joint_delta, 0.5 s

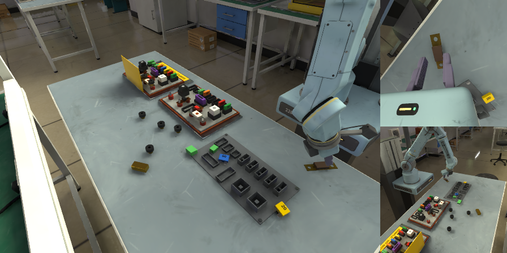R joints -16 34 7 127 15 44 18, 364 189 50, -36 22 -91, 52 86 0, 33. Torso joints 491. Base. Camera 871 320 533, -41 -64 -65, -81 58 -6

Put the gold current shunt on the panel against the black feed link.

R501506505505519480502500 B500500500
